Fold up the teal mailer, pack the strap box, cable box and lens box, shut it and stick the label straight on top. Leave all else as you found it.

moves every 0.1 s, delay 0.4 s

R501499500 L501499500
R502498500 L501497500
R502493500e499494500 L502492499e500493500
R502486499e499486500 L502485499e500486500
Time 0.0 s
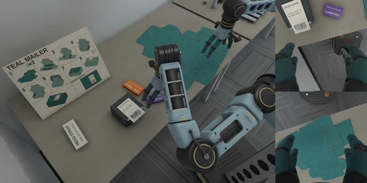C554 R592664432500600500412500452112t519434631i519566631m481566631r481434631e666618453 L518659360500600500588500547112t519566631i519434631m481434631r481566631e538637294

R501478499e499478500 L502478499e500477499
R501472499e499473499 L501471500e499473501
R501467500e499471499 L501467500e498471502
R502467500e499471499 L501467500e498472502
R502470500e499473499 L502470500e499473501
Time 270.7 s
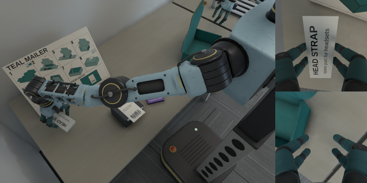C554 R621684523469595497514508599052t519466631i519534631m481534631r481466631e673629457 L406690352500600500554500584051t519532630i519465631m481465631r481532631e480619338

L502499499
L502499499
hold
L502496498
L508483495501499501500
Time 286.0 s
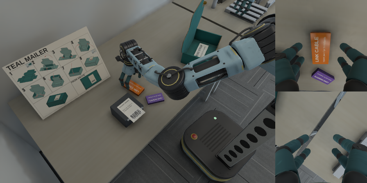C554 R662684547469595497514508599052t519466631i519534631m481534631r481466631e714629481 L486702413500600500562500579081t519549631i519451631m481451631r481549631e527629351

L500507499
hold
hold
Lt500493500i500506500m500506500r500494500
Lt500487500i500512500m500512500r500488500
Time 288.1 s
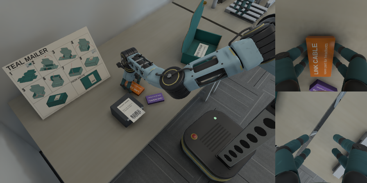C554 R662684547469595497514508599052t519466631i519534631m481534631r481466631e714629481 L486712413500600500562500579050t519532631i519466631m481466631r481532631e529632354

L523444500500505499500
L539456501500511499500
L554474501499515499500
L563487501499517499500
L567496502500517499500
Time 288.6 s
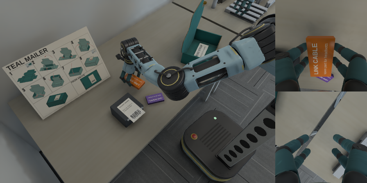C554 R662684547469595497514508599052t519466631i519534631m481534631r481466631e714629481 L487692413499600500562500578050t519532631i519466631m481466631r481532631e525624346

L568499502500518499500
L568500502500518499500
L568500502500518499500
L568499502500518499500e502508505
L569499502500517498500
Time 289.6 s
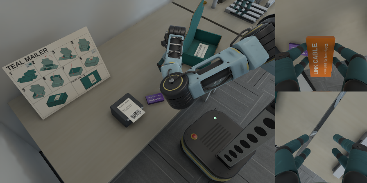C554 R662684547469595497514508599052t519466631i519534631m481534631r481466631e714629481 L540683415499600500592501540050t519532631i519466631m481466631r481532631e528625341

L551499539500520499500
L541499549500519499500
L533499555500519500500e519511566
L528499559501518500500e520503564
L526499560501518500500e521497562
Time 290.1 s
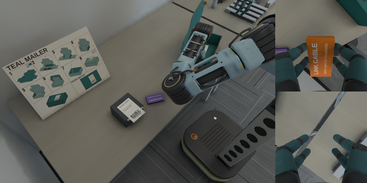C554 R662684547469595497514507599052t519466631i519534631m481534631r481466631e714629481 L567683423499600500599501513050t519532631i519466631m481466631r481532631e533639358

L525499560501517499500
L524498561501517499500
L524498561502517499500
L524499561502517500500
L523506558502517500500
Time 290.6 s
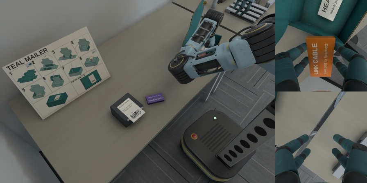C554 R662685548469595497514507599052t519466631i519534631m481534631r481466631e714629481 L582683447499600499599501485050t519532631i519466631m481466631r481532631e543641387

L521515553502515500500
L514532536502511499500
L506547518
L501549505
L498541500
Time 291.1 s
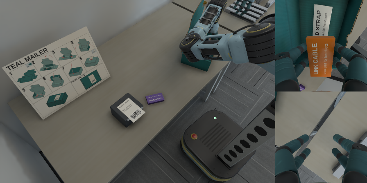C554 R662685548469595497514508599052t519466631i519534631m481534631r481466631e714629481 L592684474499600498592500460050t519532631i519466631m481466631r481532631e558634409

L498530498
L498522498t500487498i500521496m500520496r500481496
L499513498t500496499i500507499m500507499r500493499e502500500
Lt500501500i500499500m500499500r500501500
Lt500503500i500497500m500497500r500503500
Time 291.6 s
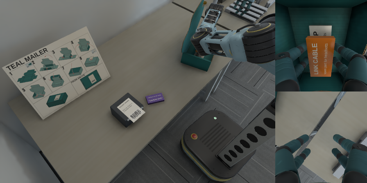C554 R662684547469595497514508599052t519466631i519534631m481534631r481466631e714629481 L595702481500600499588500453050t519532631i519466631m481466631r481532631e567636411

Lt500505500i500495500m500495500r500505500
Lt500512500i500489500m500489500r500511500
Lt500510500i500492500m500492500
Lt500506500i500496500m500496500r500506500
Lt500501500
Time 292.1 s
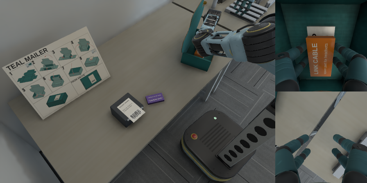C554 R662685548469595497514508599052t519466631i519534631m481534631r481466631e714629481 L595706481500600500589500453055t519535631i519463631m481463631r481535631e567636411

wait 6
L500499498
hold
hold
L500477498
L499456498
L498441495
L496441490500501500500
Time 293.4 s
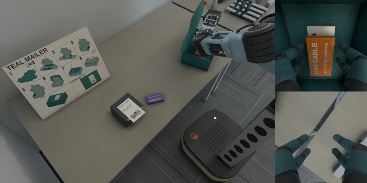C554 R662685548469595497514508599052t519466631i519534631m481534631r481466631e714629481 L595706481500600500589500454073t519544631i519455631m481456631r481544631e567636411

L490455473499505500500
L483473457499509500500e463503475
L478488444499511500500e458507463
L476496439499512500500
L475499437498512500500
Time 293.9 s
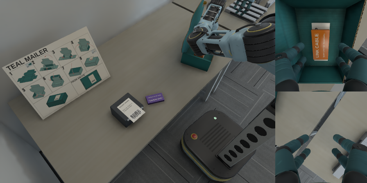C554 R662685548469595497514508599052t519466631i519534631m481534631r481466631e714629481 L594686478500600501588500452073t519544631i519455631m481456631r481544631e558634409

L476500438498512500500m500499500r500501500
L476500438498512500500
L476500438498512500500
L475500438498512500500
L474500438499512500500t500501500i500499500e474483442
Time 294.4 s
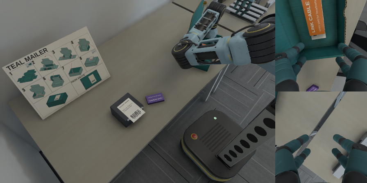C554 R662684547469595497514508599052t519466631i519534631m481534631r481466631e714629481 L584683453500600502578501438073t519544631i519455631m481456631r481544631e541637390

L470500441499513500500
L465500444499513500500
L459501449498513500500
L454501453498513500500
L448501460499513500500
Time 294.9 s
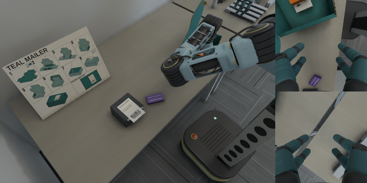C554 R662684547469595497514508599052t519466631i519534631m481534631r481466631e714629481 L573683428500600502566501425074t519545631i519455631m481455631r481544631e529632364

L445501465499512500500
L442501469500512500500
L442501470500512501500
L442501471500512501500
L442501471500512501500
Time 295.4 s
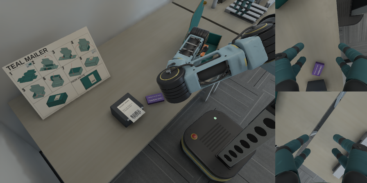C554 R662684547469595497514508599052t519466631i519534631m481534631r481466631e714629481 L553683409501600501550500413074t519545631i519455631m481455631r481544631e524616338

L441501471500512500500
L445500473500511500500
L461500480500508501500
hold
hold
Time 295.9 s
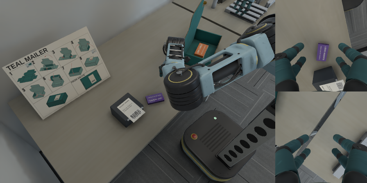C554 R662684547469595497514508599052t519466631i519534631m481534631r481466631e714629481 L527684397501600501533500406074t519545631i519455631m481455631r481544631e527601325

hold
hold
hold
hold
hold
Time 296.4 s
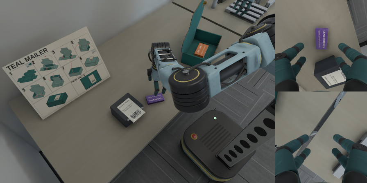C554 R662684547469595497514508599052t519466631i519534631m481534631r481466631e714629481 L517684392500600501526501404074t519545631i519455631m481455631r481544631e528598322

L501500500
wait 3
L500520499
L500539500
L500551500500501500500
L500550500500501500500
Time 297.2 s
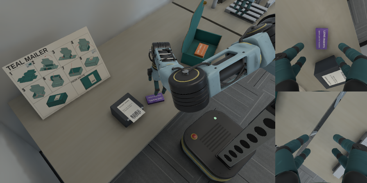C554 R662684547469595497514508599052t519466631i519534631m481534631r481466631e714629481 L517684392500600500526500404074t519545631i519455631m481455631r481544631e528598323

L501542499
L501533499
L501527499
L501524499
L500516499
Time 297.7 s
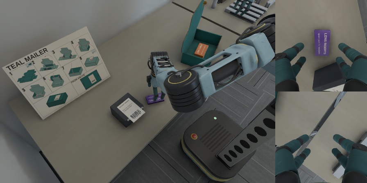C554 R662684547469595497514508599052t519466631i519534631m481534631r481466631e714629481 L517701393500600500526500403074t519545631i519455631m481455631r481544631e527608328

hold
hold
L501500499
Lt500493500i500506500m500506500r500494500
Lt500487500i500512500m500512500r500488500
